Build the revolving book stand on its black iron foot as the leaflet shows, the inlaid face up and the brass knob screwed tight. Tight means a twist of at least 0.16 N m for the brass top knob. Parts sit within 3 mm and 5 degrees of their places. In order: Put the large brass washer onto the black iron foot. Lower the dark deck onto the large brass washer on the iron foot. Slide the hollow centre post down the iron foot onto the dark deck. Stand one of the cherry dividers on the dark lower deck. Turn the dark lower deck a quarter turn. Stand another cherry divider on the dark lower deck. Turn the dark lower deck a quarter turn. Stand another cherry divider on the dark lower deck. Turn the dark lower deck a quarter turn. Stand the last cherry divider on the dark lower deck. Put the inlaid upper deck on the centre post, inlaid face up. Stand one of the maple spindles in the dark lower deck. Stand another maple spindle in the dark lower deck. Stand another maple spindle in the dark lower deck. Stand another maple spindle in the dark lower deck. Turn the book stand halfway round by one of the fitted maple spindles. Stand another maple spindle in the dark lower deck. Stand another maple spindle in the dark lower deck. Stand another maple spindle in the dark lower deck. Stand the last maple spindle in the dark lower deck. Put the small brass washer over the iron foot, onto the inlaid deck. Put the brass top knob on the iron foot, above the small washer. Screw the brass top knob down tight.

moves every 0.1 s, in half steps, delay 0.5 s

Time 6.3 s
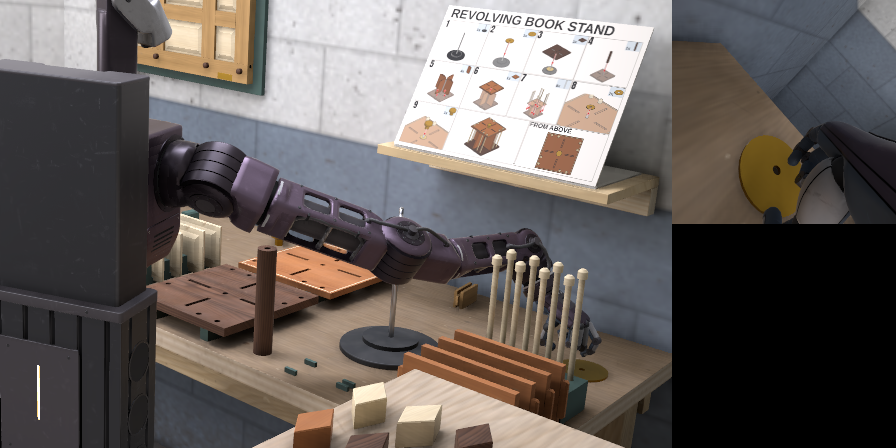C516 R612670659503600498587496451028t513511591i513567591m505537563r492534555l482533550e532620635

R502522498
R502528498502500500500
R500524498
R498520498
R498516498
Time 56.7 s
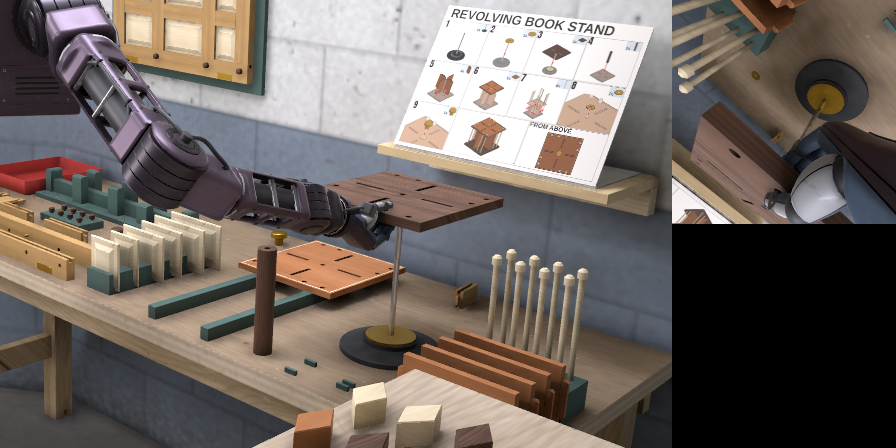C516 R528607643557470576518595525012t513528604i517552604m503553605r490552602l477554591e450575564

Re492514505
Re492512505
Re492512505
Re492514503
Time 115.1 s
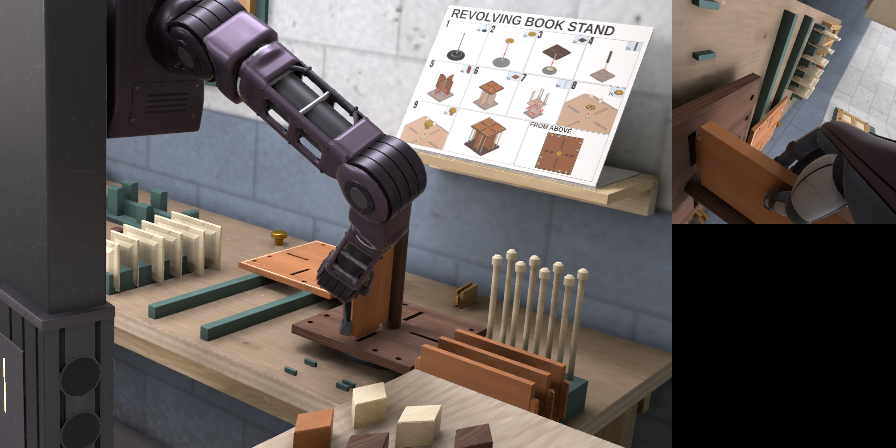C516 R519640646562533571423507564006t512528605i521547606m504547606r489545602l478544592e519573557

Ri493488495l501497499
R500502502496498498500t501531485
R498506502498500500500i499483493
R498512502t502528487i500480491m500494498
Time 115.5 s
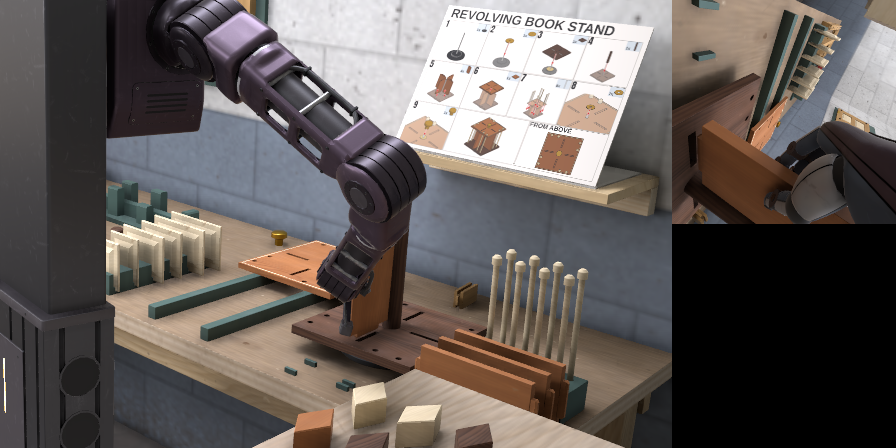C516 R519640647562533571423508563006t512527605i523546605m503547605r489546602l478544592e519573557

R498516502
R498518500
R498516500
Rt504528486l500499499
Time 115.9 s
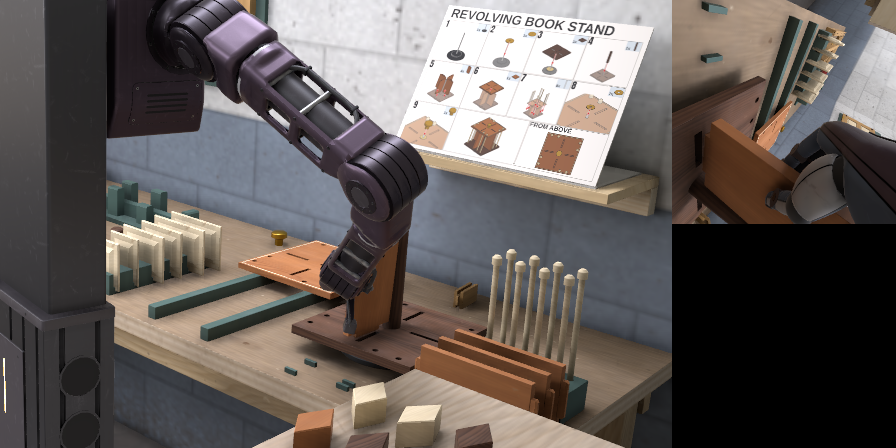C516 R519641647561535571422511562006t512530604i517550606m503548606r489545602l478543591e520573557

hold
hold
R502504504m501495497r501497499l499500500
R502498504
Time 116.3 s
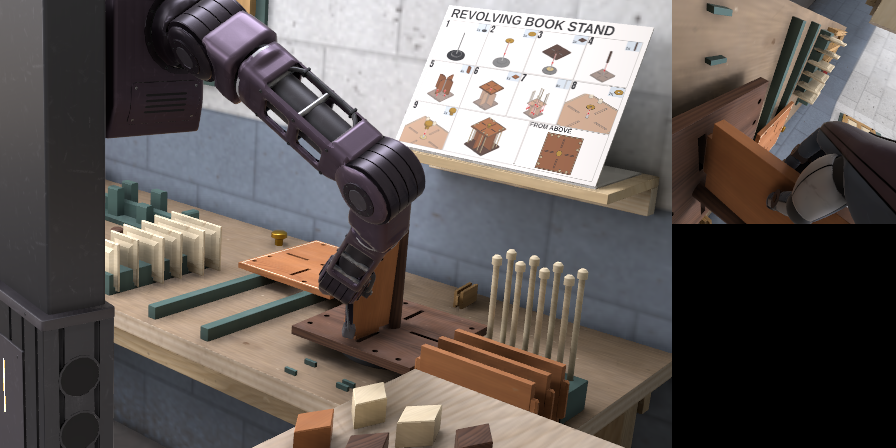C516 R519643647562534571422511562006t510529604i515549606m503547606r489545602l478543591e519575558

R502492504
R500490502
Rt505528487l500499500
hold
hold
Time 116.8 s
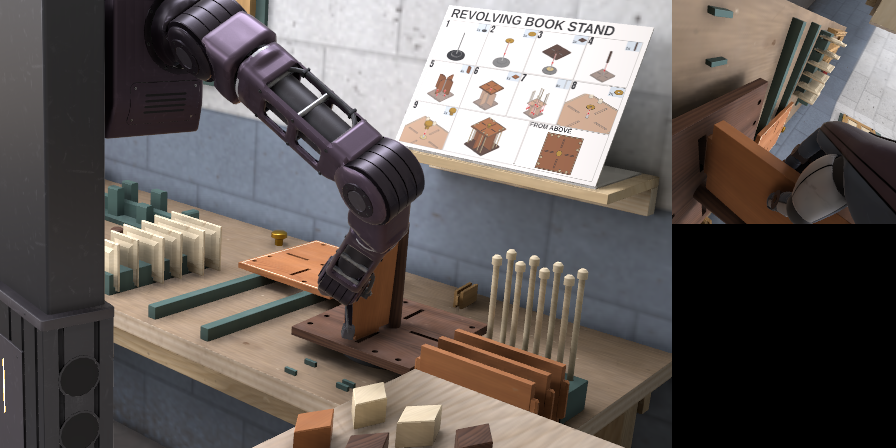C516 R519643647562535571422511562006t510529604i515549606m503548606r489545602l477543591e519574558

R498498502
hold
R498496500500496496500
R498496498495490492500
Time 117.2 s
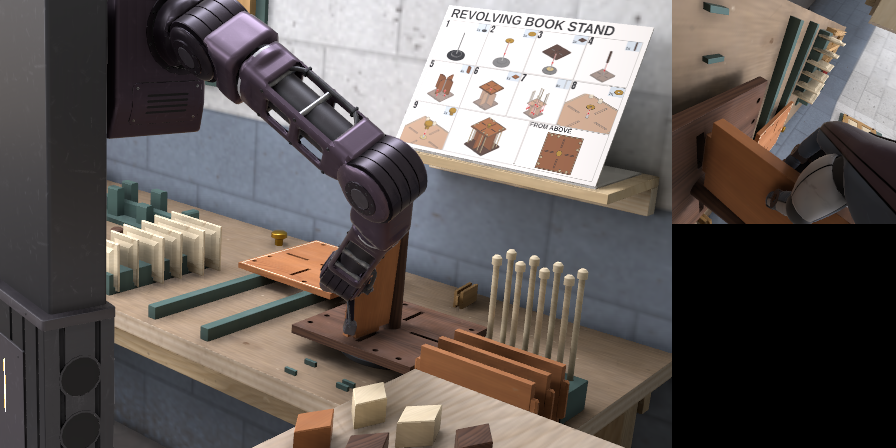C516 R519642647561535571422511562006t512529604i516549606m503548606r490545602l476543591e519574557

R500494498493486490500
R500494498493486490500
R498496498495488492500
R498498500
hold
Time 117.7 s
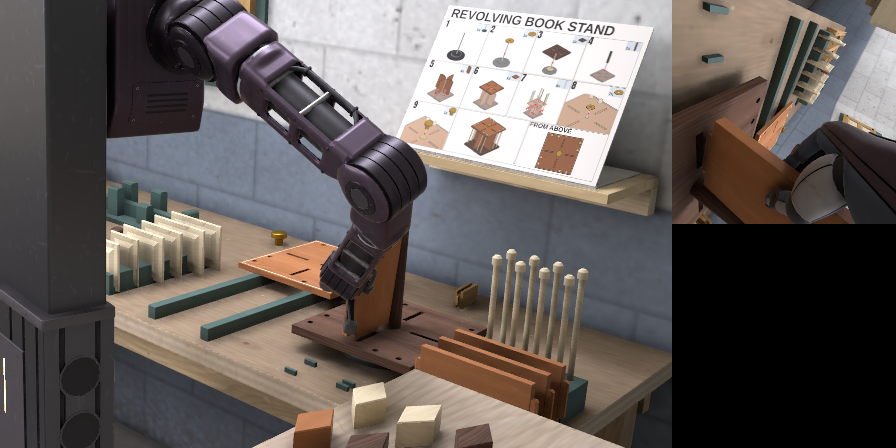C516 R519641647561535572421512561006t512529604i516549606m503547606r490545602l477542591e520573557

hold
hold
R498502502
R500506502r500498499l501499500
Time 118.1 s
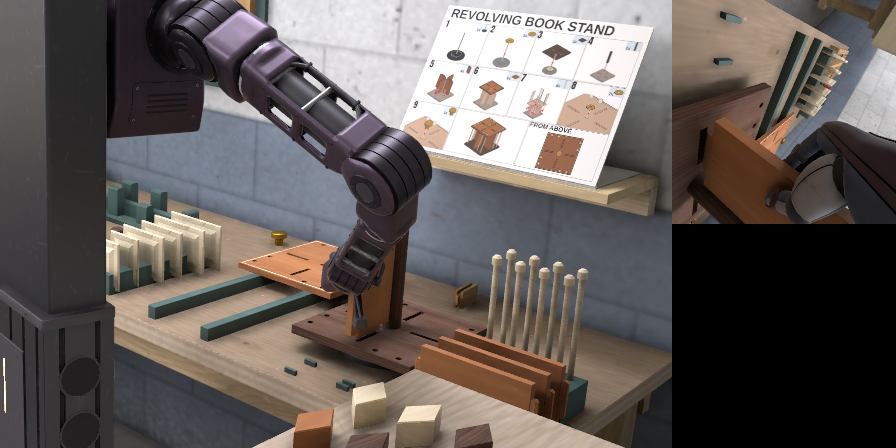C516 R519641646556534575417519553006t512529604i516549606m503547606r490545602l477542591e521571557

R498510502
R498514502
R498516502
R498516502
R498510500
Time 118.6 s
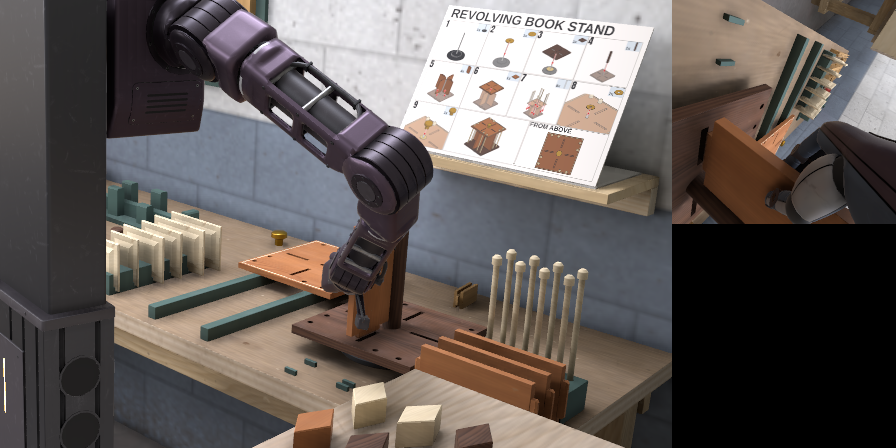C516 R519641646556534575417519553006t512529604i516549606m503547606r490545602l477542591e521571557

hold
hold
Rt501515495i501489496m500497499r500499500
Rt500499500i500499500m500499500r500500501l501500500
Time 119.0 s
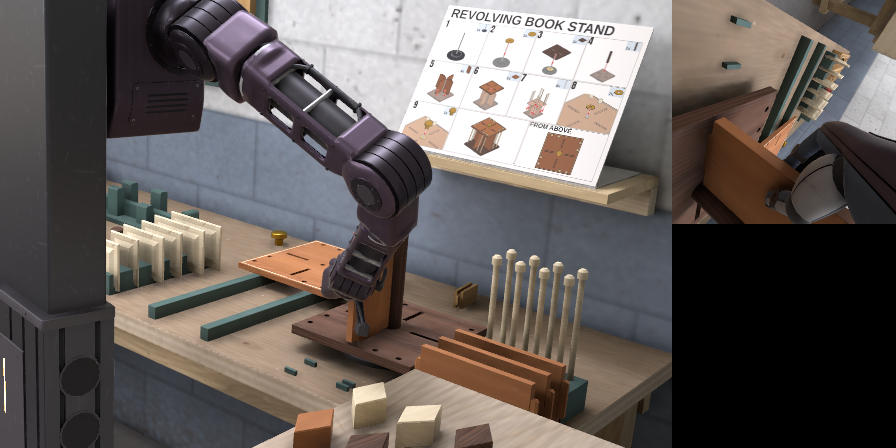C516 R520644647556534575417519553006t512529604i516549606m503547606r489545602l477542591e521573559

Rt500498500i500502500m500502500r500502500l500502500
Rt500497500i499504500m500505500r500504500l500504500
Rt500492500i499511500m500510500r500511500l499514501
R498500502t501493500i501509499m500509500r500509500l499512500
Rt501496500i502504499r500508500l500508500
Rm500502499r500504500l500506500
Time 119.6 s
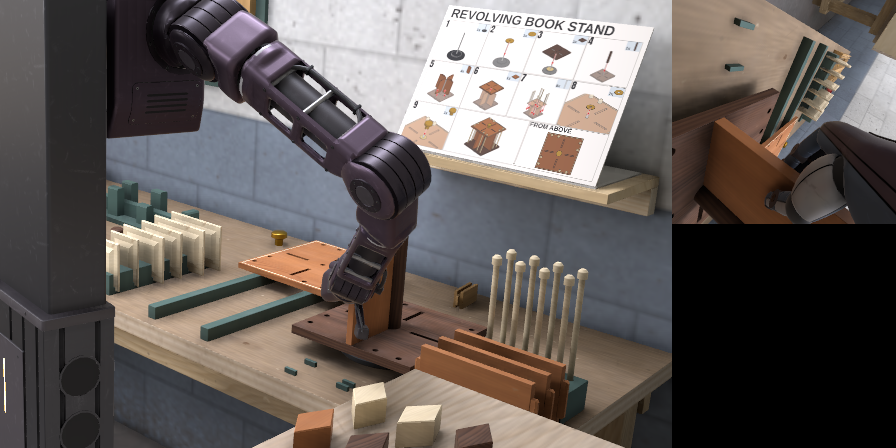C516 R519645647556534575417519553009t512527604i516550606m503548606r489545603l477542592e521573559

Rt500501500l500505500
hold
Ri500499500
hold
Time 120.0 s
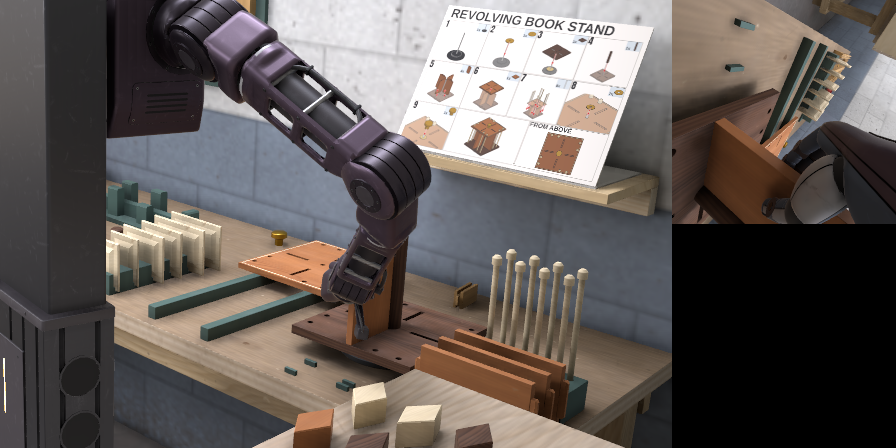C516 R519645647556534575417519553025t512520604i516559606m503557606r489555602l476554592e521573559

hold
R485496483e499490490
R469492464
R454488443
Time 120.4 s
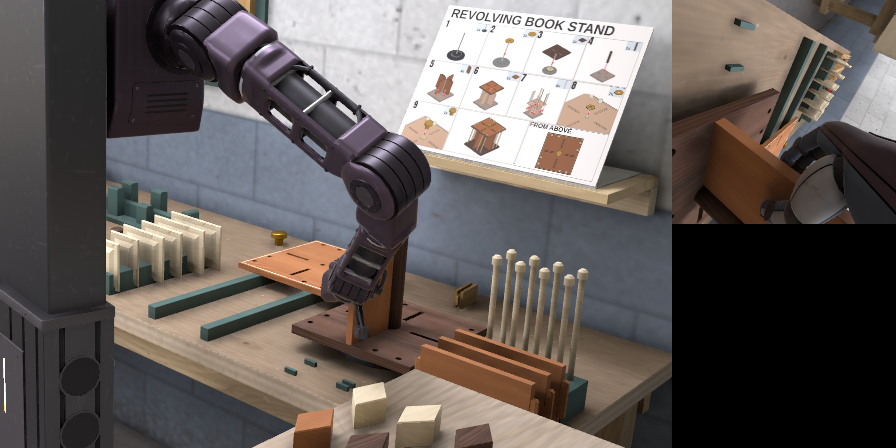C516 R519645647556534575417519553024t512521604i517558605m503558605r489558602l476560592e521573559

R447488436
R450488441494504506500
R457492457489510515500t500494500i500507500m500506500r500507500l500506500
R467492484483516521500t500487500i500513500m500512500r500510500l501510500
R473492512482520527500r500510500e500498498
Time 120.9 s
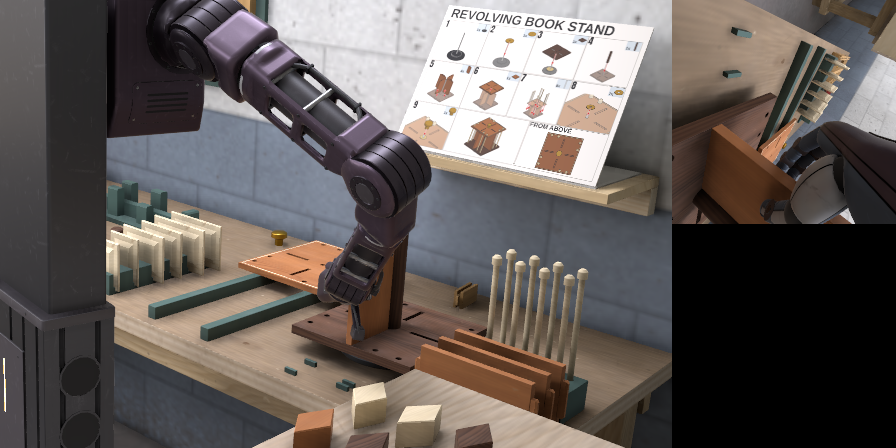C516 R516644642556534575417519553024t512521604i517557605m503558605r489558602l476560592e519571555

R470492536482522529500r500508500e507512518
R468492554484526529500l500504500
R465494569486530527500
R461498577486532525500
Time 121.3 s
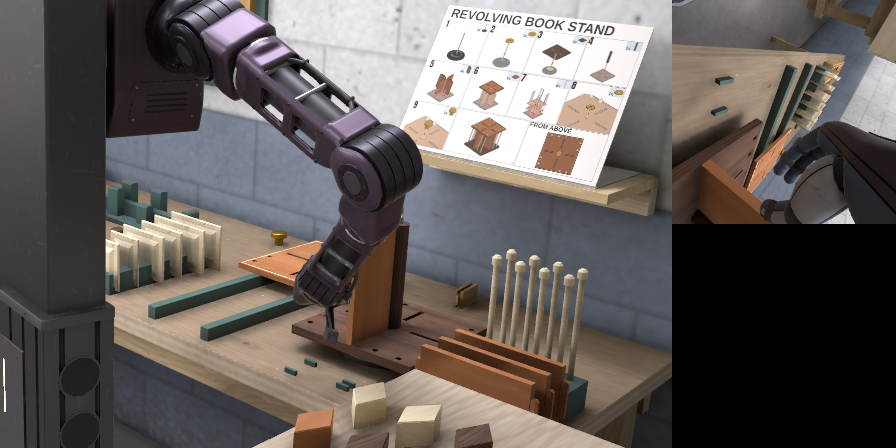C516 R507642631557541571419516556030t512518604i517561605m503561605r489561602l476563592e516567548

R462504581489536521500
R462508583495538518500
R464514581501540514500
R467520574507540514500
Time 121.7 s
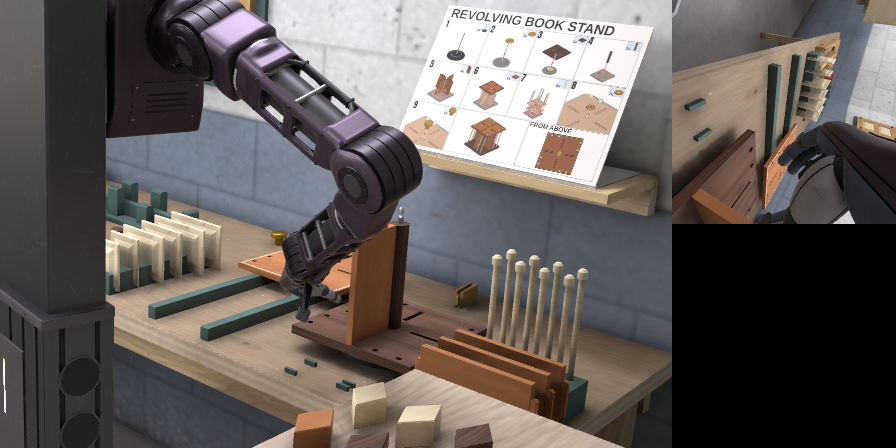C516 R501641638558559556426508567049t512508604i517570605m503570605r489571603l477572592e518572554

R471526568511540511500
R474534564515540509500
R480540558517538507500
R484548553519538509500
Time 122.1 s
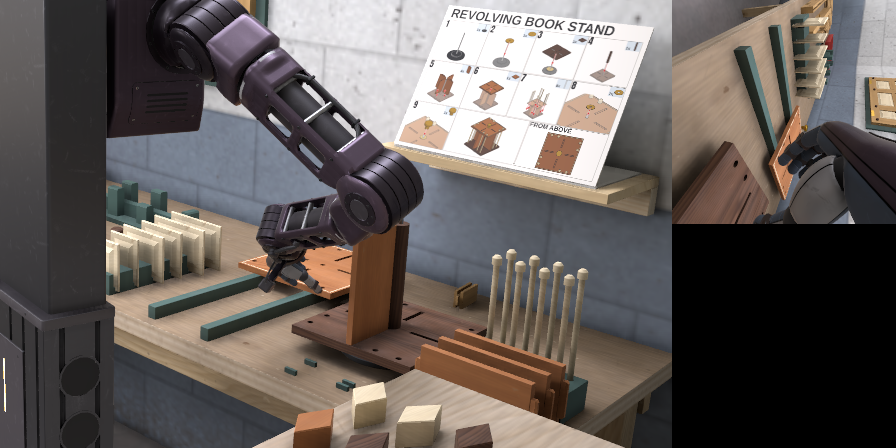C516 R494642653560570538444503583049t512508604i517570605m503570605r489571602l477573592e518585571

R487554549519538509500
R491558543519534509500
R508556530514524505500e456524533
R523548512508514503500e483508519
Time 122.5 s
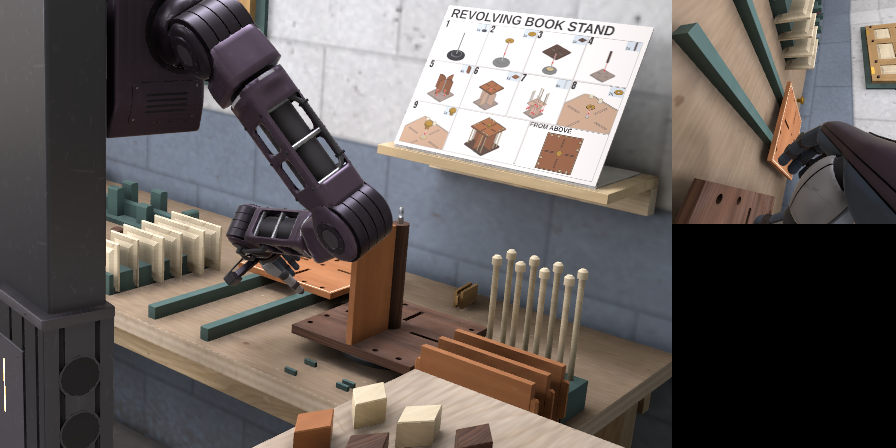C516 R489648666564572527468493595049t512508604i517570605m503570605r489571602l477573592e507599583

R526532500
R520516495502502500500
R510504493
R504502494500500500500
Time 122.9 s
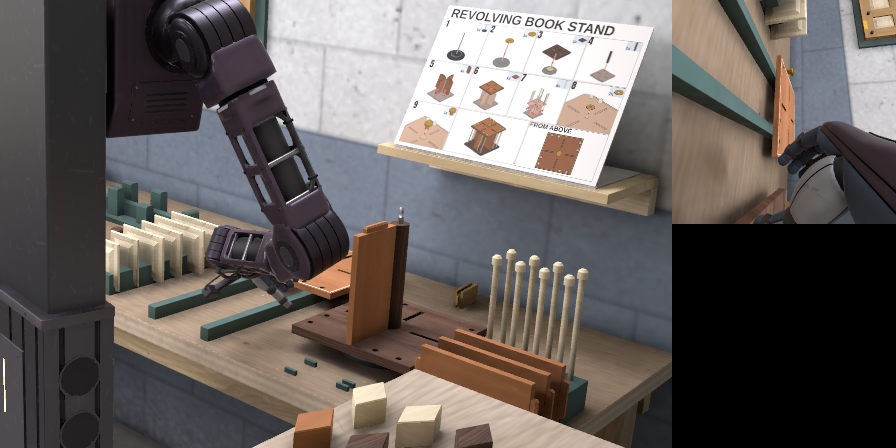C516 R487659675565573520493480598049t512508604i517570605m503570605r489571602l477573592e494607591

R501500488500500504500
R500498478503500508500
R505498462505502512500
R510498447507502514500
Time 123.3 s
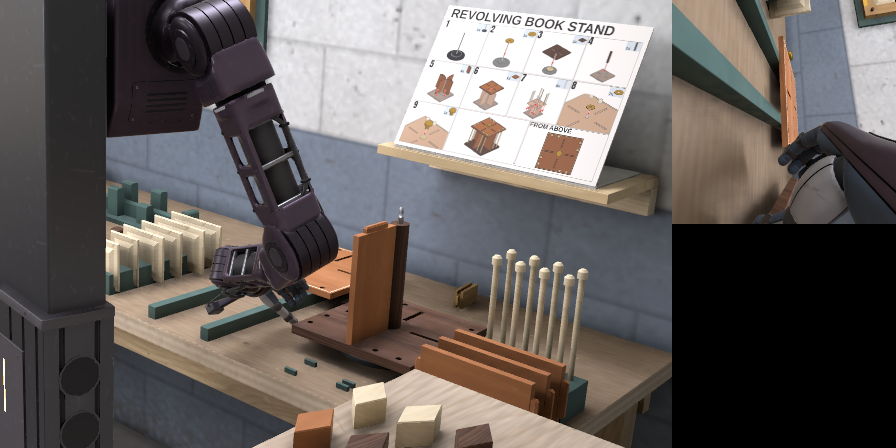C516 R492664675565573519497478597049t512508604i517570605m503570605r489571602l477573592e495607591

R517498433507504518500
R525496426510504521500
R535496425510504521500t499498500
R543496427510504523500
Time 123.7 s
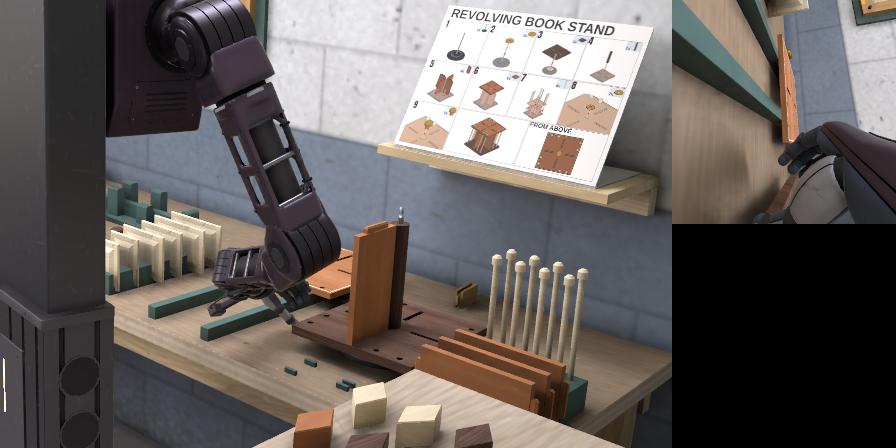C516 R492664672563575520498476597048t513509604i517570605m503570605r489571602l477573592e496606587

R549498430510504523500
R553498432510504523500
R560498440510502521500t498499500
R566498443510502523500
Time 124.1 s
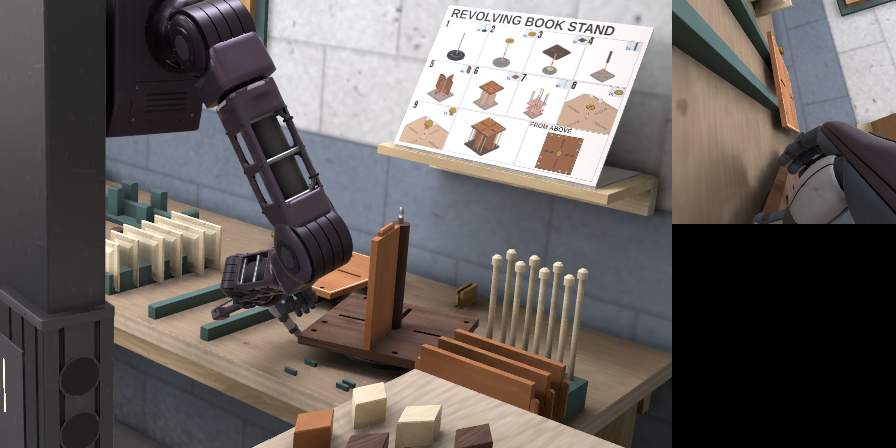C516 R496664659553582523504471596048t513509604i517570605m503570605r489571602l477573592e501600573

R573498451510504523500
R577498457510504523500
R582498466512504521500t499500500e523464484
R582498472510504521500t499501500
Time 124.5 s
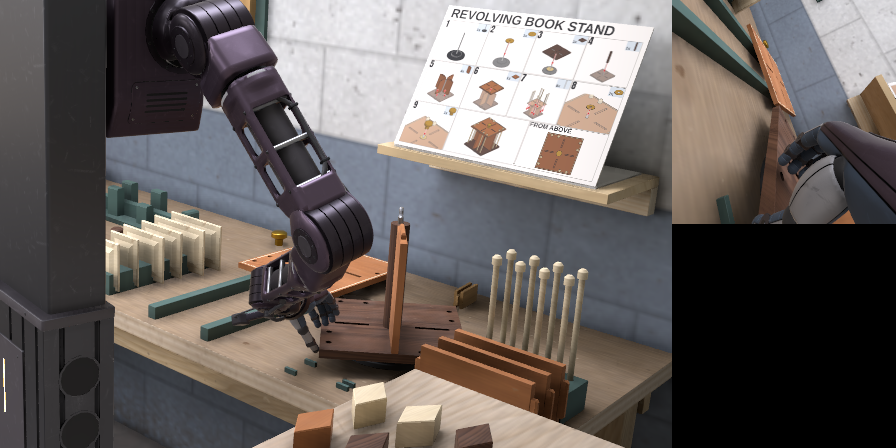C516 R505663645541587527512466593050t513508604i517570605m503570605r489571602l477573592e507590561

R577500479510504521500
R567498485507504520500
R550498493505504516500
R534498498503502510500t500502500
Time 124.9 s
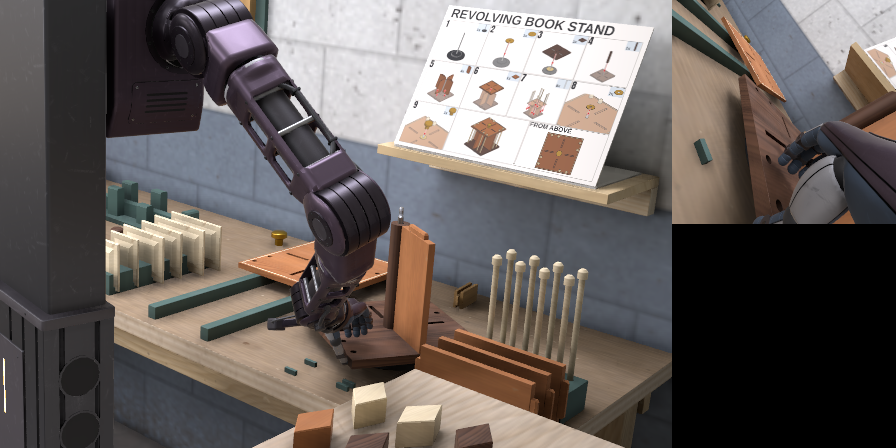C516 R519663635527591532519462591051t512507605i517570605m503570605r489571602l477573592e511582555

R518500501502502506500
R508500503
Rt500502500
hold
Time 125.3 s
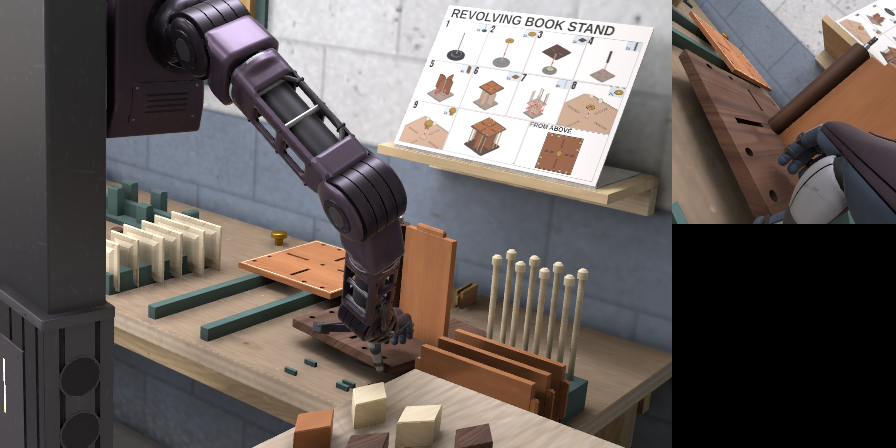C516 R533663631516591537526460588050t512507605i517570605m503570605r489571602l477573592e515578556

hold
R491478493
R485458483i500499500r500496500l500496500
R487442481494506506500t501507500i500496500m500498500r500498500l500498500
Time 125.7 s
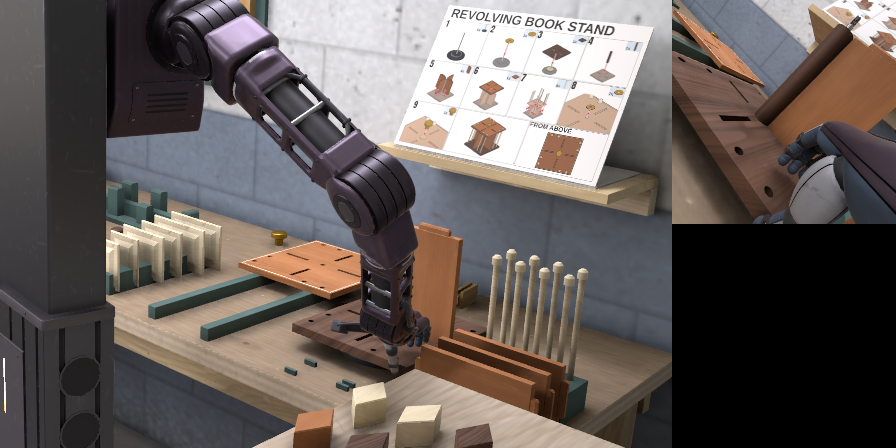C516 R537663631513591538529460587050t512507605i517570605m503570605r489571602l477573592e516578557

R495436488489512515500t501514499i500492500m500496500r500494500l500494500
R515434485486514525500t500504500i500496500m500496500l500497500
R533436478486514531500t500504500i500495500m500489500r500495500l500491500
R540448473490512527500t499502500i500495500m500495500r500494500l500496500
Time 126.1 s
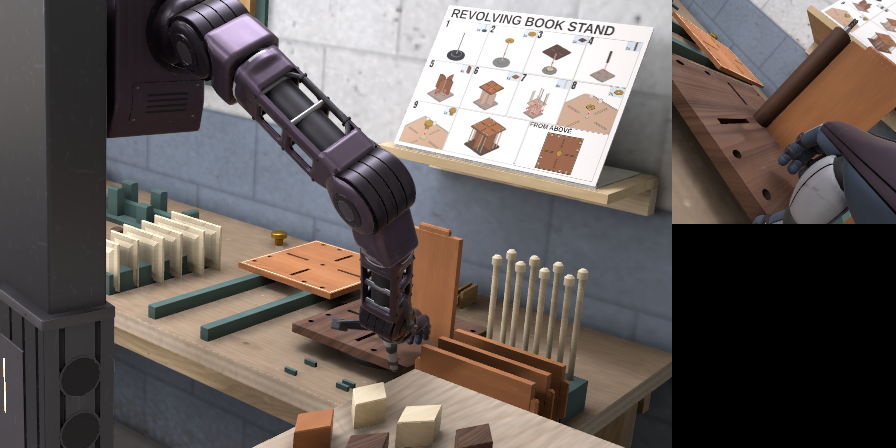C516 R536659629513592538529460587049t512509605i517570605m503570605r489570603l477572592e516575554

R534462472494508523500m500495500r500494500l500497500e490474475
R530474468495506518500t500501500m500499500l500497500e474500470
R530476464493506517500t501511498i500495499m500496499r500497500e470504470
R537476453493506519500t501503500i500498500m500499500e476500476
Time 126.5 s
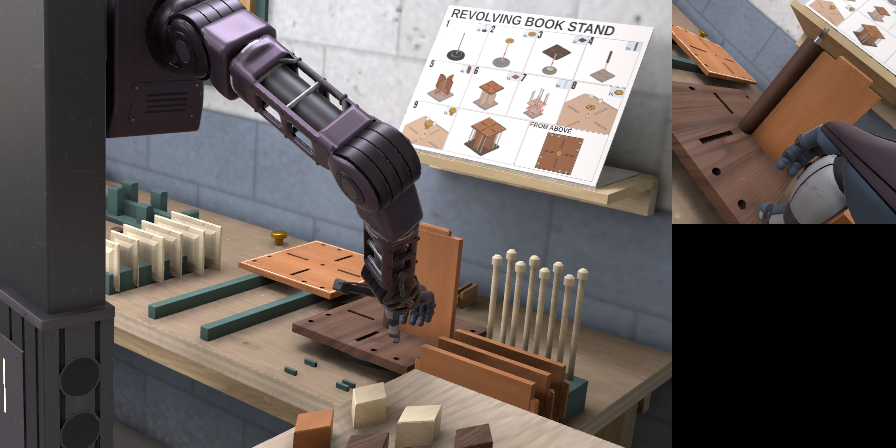C516 R538647625503596530541472587035t513517604i517564605m503564605r489565603l477565592e517564547

R553474432494508524500t501514496i500492498m500496499
R562480415496512530500t500501500i500499500m500500501
R564494407498516530500t499495501i500502501m500500501
R552514418498516526500
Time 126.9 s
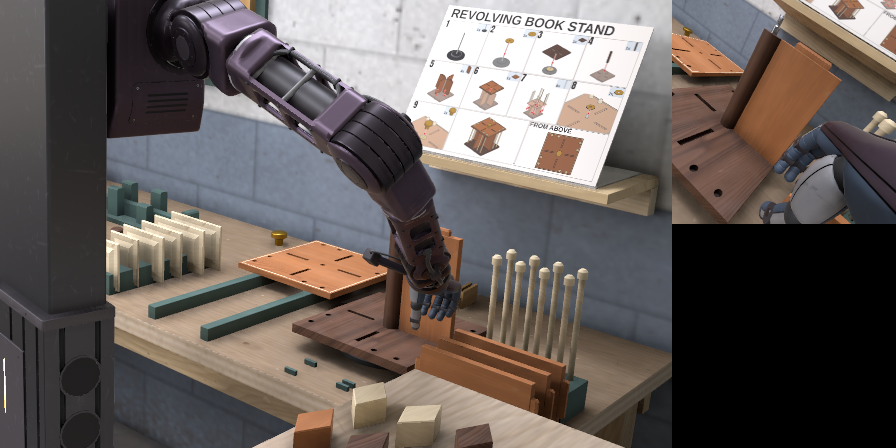C516 R544641618491596526548482586025t513521604i517559605m503559605r489559603l477560592e514561542

R536528439499514518500
R520528465501510510500
R507516485500506504500
R502506496
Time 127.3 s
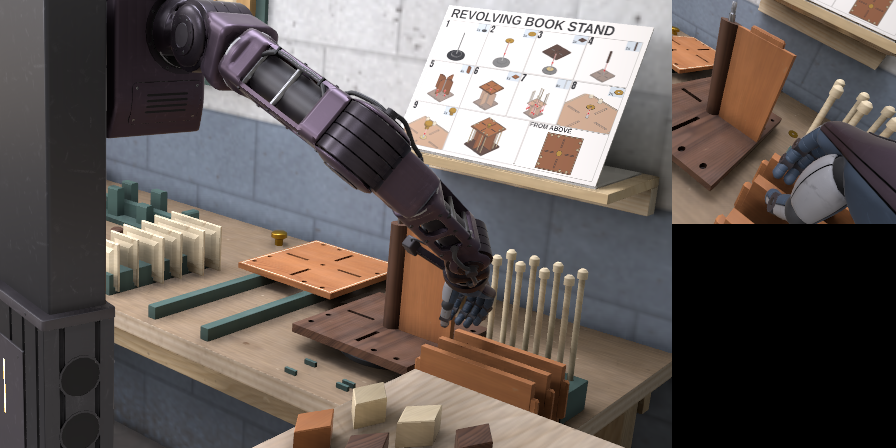C516 R555638603475594524557495582017t513527603i517555605m503558605r489558603l477560592e512560539

hold
R498500502500500500500
hold
R498500502
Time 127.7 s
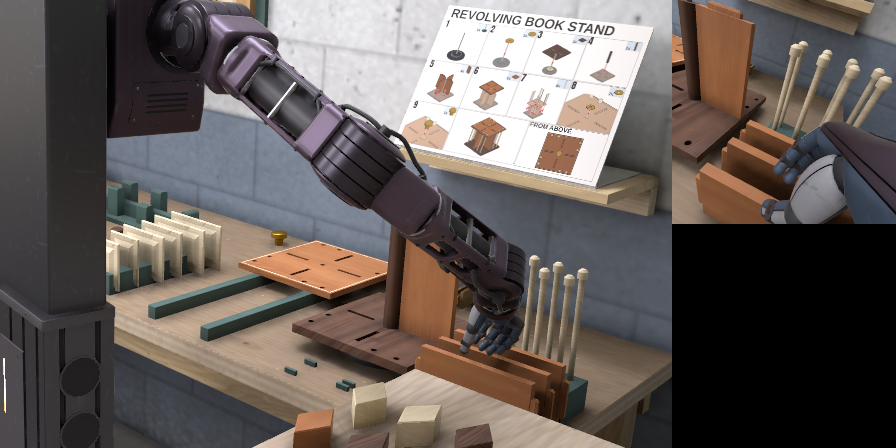C516 R560643594468591527563500578024t512521604i517558606m503558606r489558603l477560592e511566541

R498514500
R496530500
R496540500500502502500
R496542502
R498540502
R498536502
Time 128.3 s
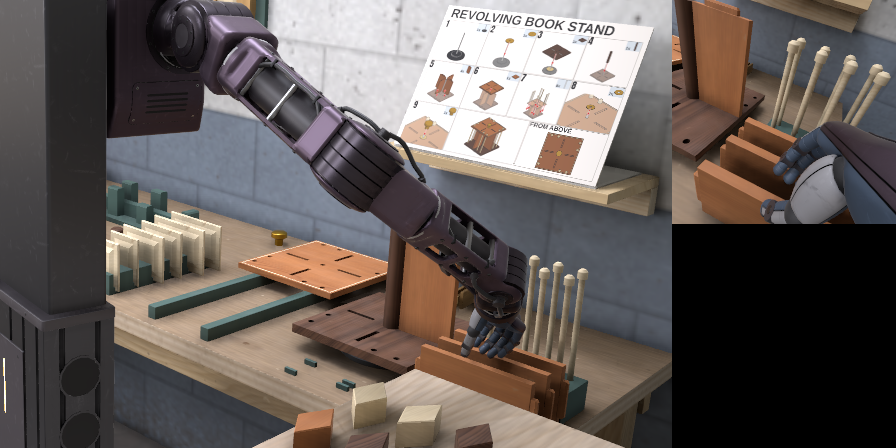C516 R560644594468591527563500578024t512521604i517558606m503558606r489558603l477560592e511567542

R498524500
hold
hold
Rt500505500i500494500m500495500r500494500l500495500
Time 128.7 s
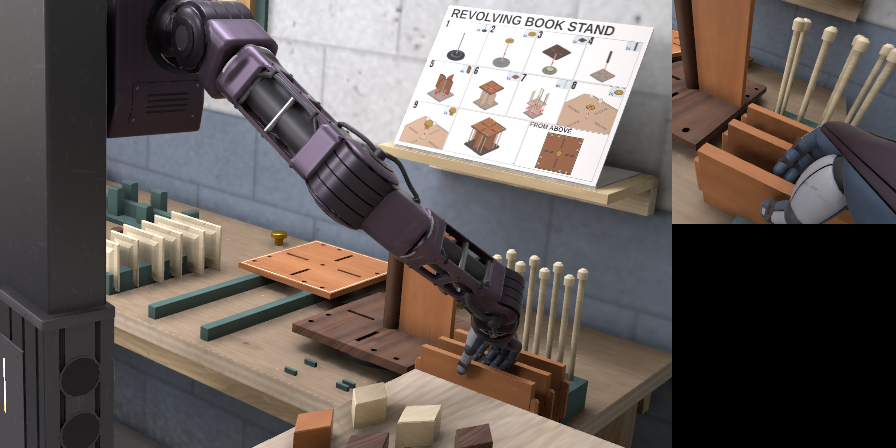C516 R559652594467590527564500577024t512521604i517558606m503558606r489558603l477560592e510574546

Rm500494500
Ri500493500m500494500r500494500l500495500
Rt500504500i500493499m500494499r500494499l500494500
Rt500504500i500494499m500494499r500494500l500494500
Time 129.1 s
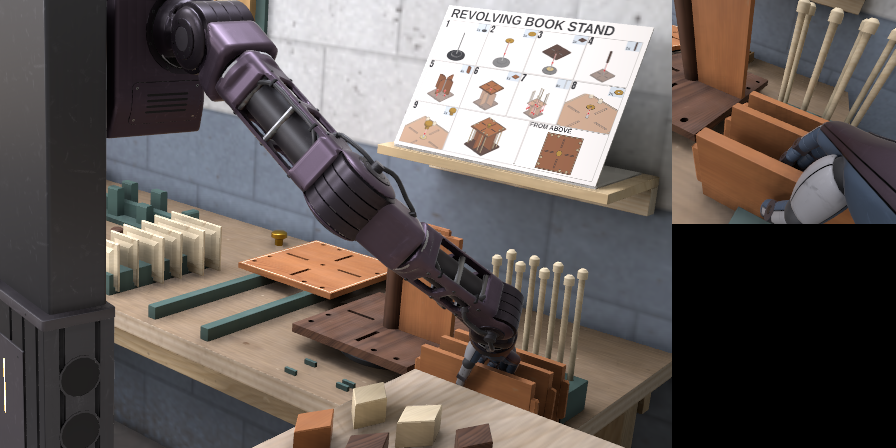C516 R559655593467590527564500577024t512521604i517558606m503558605r489558603l477560592e509577547

Rt500504500i500494500m500495500r500494500l500494500
Rt500501500i500499500m501500500r500499500l500494500
Rt501512496i500495498m500499499r501497499
Rt503524490i499490495m500496497r501496498
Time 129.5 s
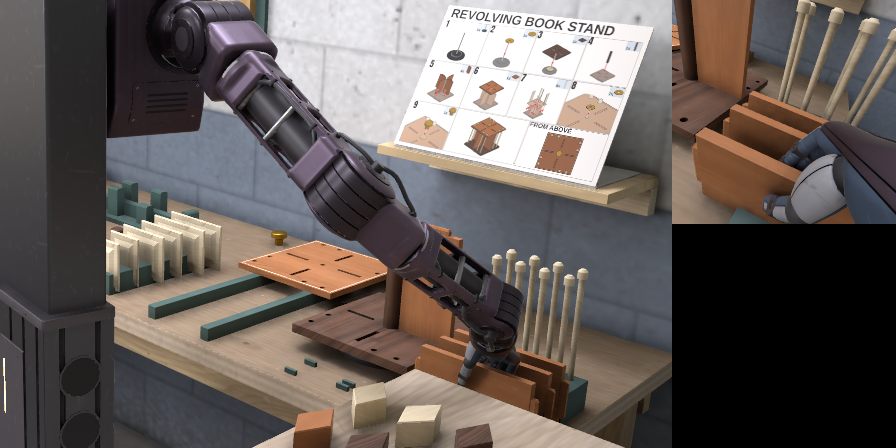C516 R559655593467591527564500577012t512526604i517550606m503551605r489551602l477553592e509577547

Rt504532485i499485493m500493497r501495498l501498499
Rt504530486m501493497l501497499
Ri499484493m501492497l501496499
hold
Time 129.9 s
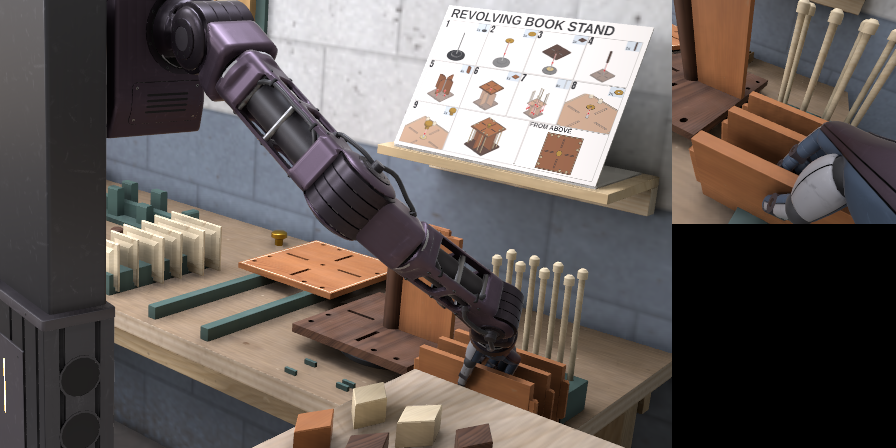C516 R559655593467591527564500577009t512526605i518547606m504548605r489548603l476547592e509577547

hold
Rt504530485l502496499
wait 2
R498500498
hold
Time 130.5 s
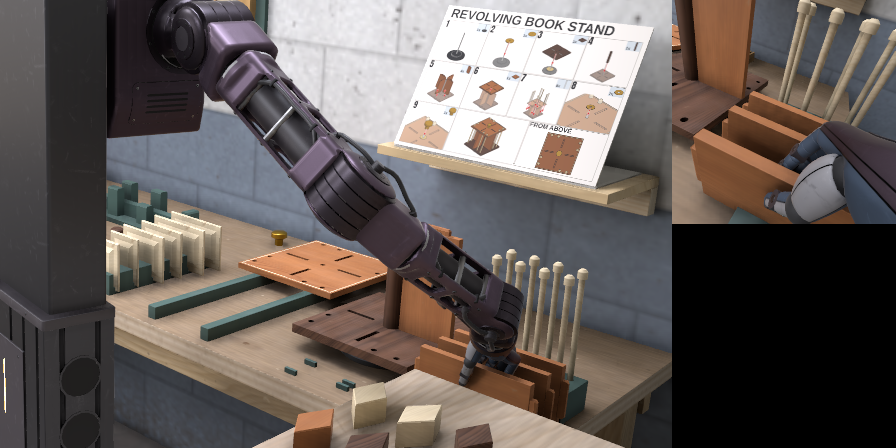C516 R559655594467591527563500577006t512528604i516547605m504547605r490548603l477546593e509577547

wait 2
R500478500
R498454500e506456474
R498432500500500498500e509438463
R492430501500498496500
R480438501501490486500
R468448504502480476500t502528486i501481491l499500500
R458458507502476470500
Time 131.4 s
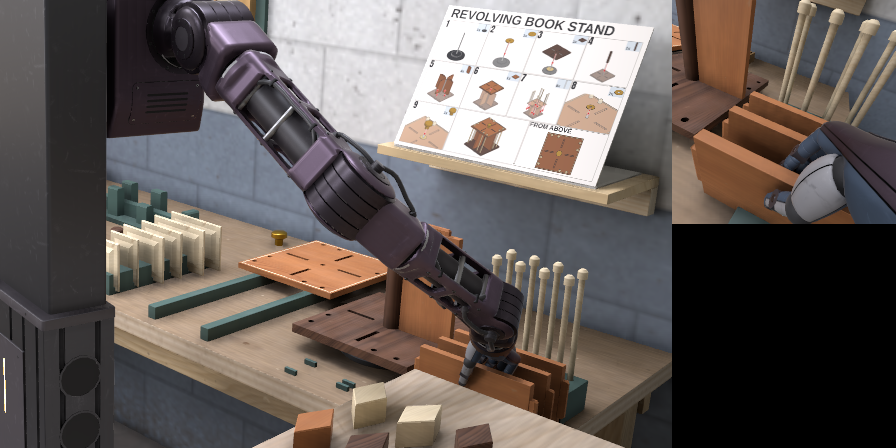C516 R559653593467591527563500577006t512528604i516547605m504547605r490548603l476547593e510574545

R459464511504474468500e472472466
R457468513502474468500t501527487e462488467
R459472511502476468500e458498469
R459474515502476466500e464494474
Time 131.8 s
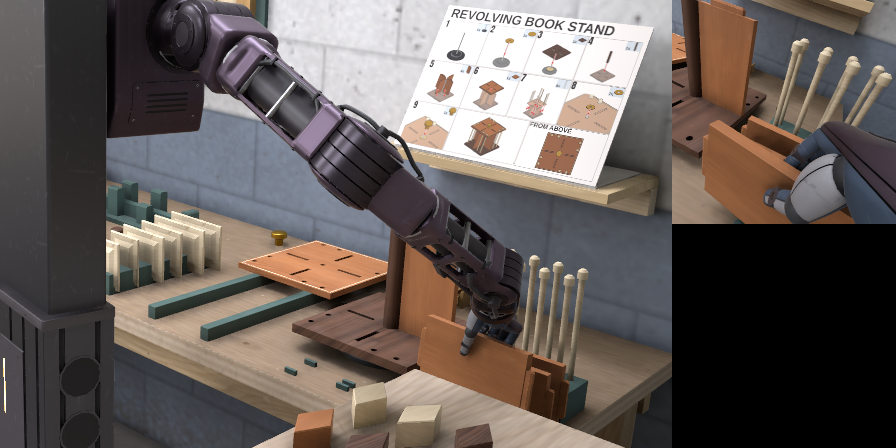C516 R557641593472593526560496580006t514530604i516549606m504547605r490545602l478543592e509561537

R459476519502476466500
R458478523502476466500t500527487
R458480525502478466500
R460480527502478466500
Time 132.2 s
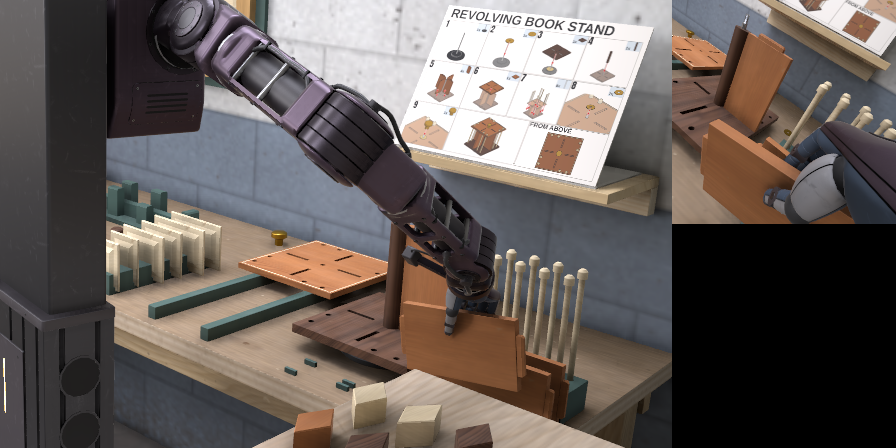C516 R550634595489597523543483589006t514530604i516549606m504547605r490545602l477544592e503556531

R460482529500478466500
R460484531500478466500
R460486533500478466500
R460488535502476466500t499527487r500498499
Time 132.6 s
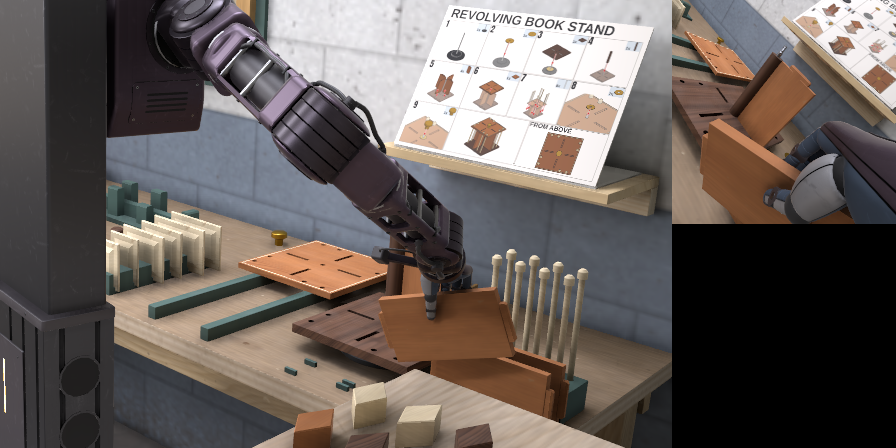C516 R543630598508597524523475594006t514529604i516549606m504547605r490545602l477544592e497556527

R460490537502476466500e492508499
R463492541502478466500e502504502
R465494541500478466500e508504505
R465494545500476466500
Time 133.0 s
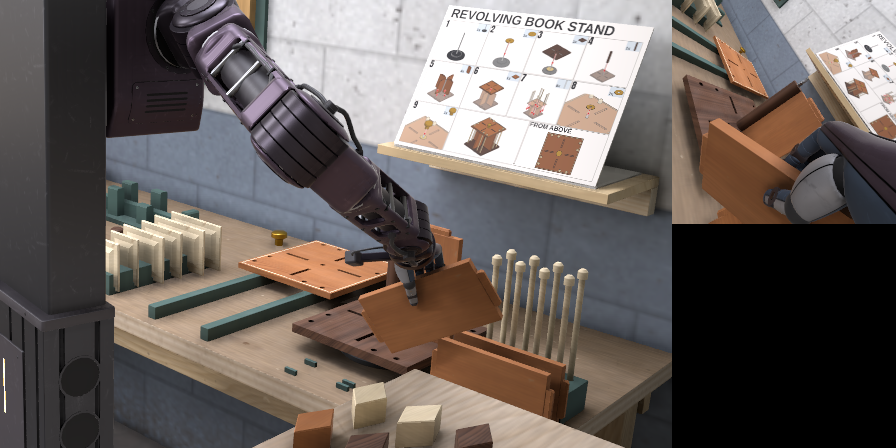C516 R536626604526593527503472596006t514529604i516549606m504547605r490545602l477544592e492556525

R465496545500476466500
R467498546502476468500t498527487m500492496l501499499
R469500548502476468500
R471502550502476466500
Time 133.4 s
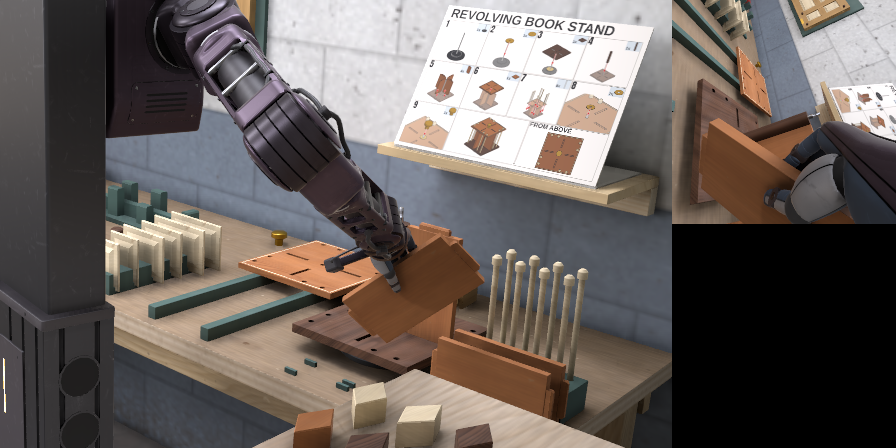C516 R529625611543584533482473594006t514529604i516549606m504547605r490545602l477544592e493557525

R473506548502476466500
R475510550502474468500
R475512550502474470500
R479514550504474468500
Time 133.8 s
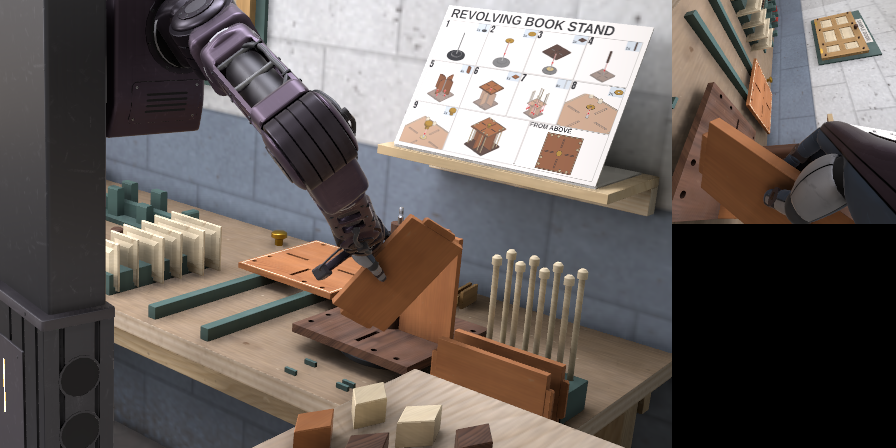C516 R523624619555573541461479590006t514529604i516549606m503547605r490545602l477543592e499558529

R481516549504474468500e457578511
R485520547504472470500e415602514
R491522543504474470500e409602524
R499534536500478474500t497527487
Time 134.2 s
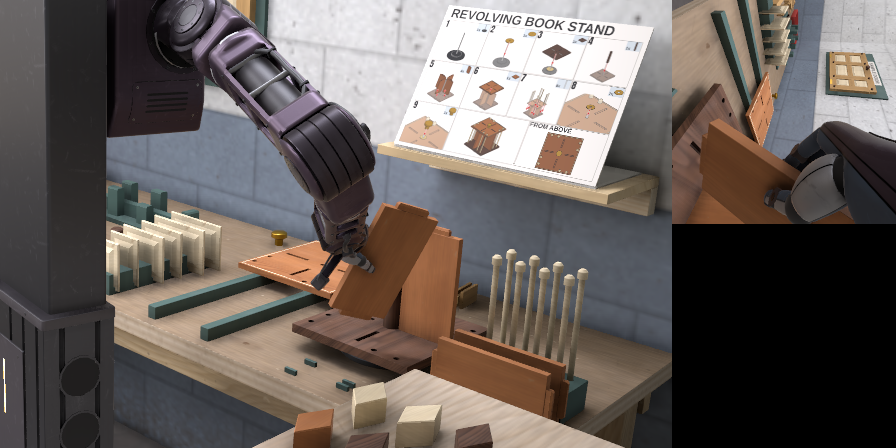C516 R519625629562559551443489582006t513529604i516548606m503547605r490545602l477543591e502565533

R503538536502482478500
R508542532503488488500
R510540523
R507526514l499500500
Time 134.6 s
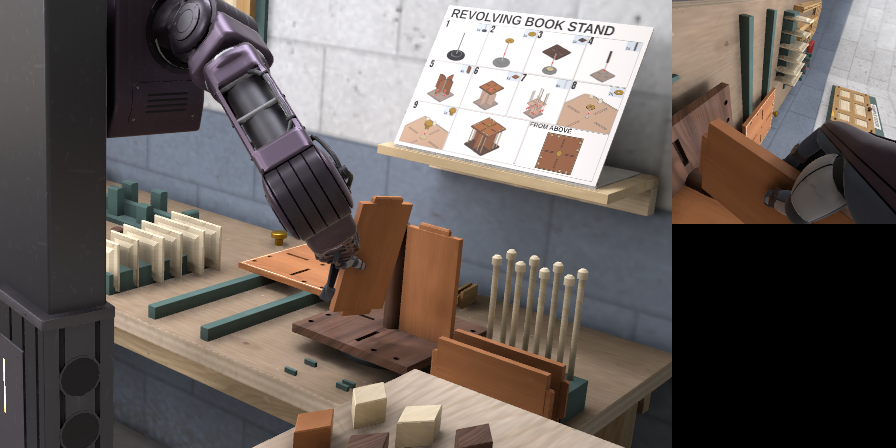C516 R516628638563544565428501569006t513529604i516548606m503547605r490545602l477543591e489582537

hold
hold
Ri500481491r500498499l501499500
hold
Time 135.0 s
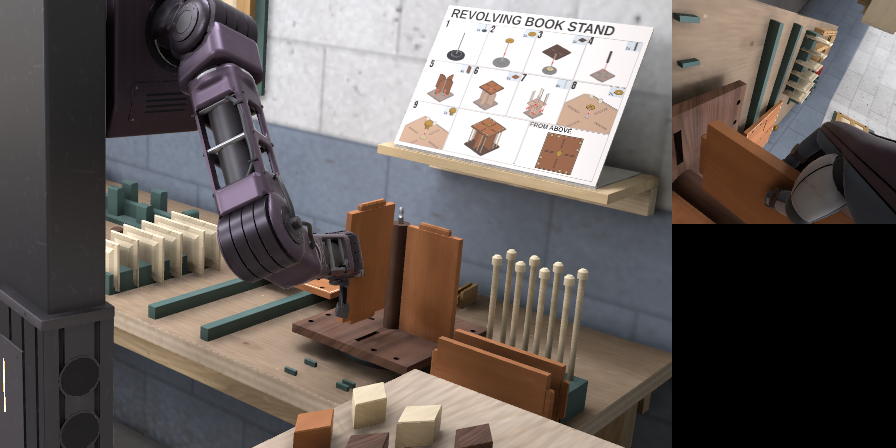C516 R517635645560535572422509561006t513529604i516548606m503547605r490546602l477544591e482594545

R502504506496498498500
R509512509492492497500i498484493
R511514511492492497500
R507508508i499482492
